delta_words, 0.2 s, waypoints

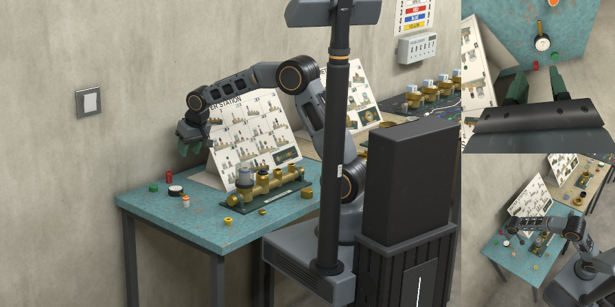R -134 719 1983, -24 94 23, -77 -4 -64, 40. Camera 885, 0 35 94, 100 0 0

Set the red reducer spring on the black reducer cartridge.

R left 23 down 16 away 46 tipaway 2 tipleft 1
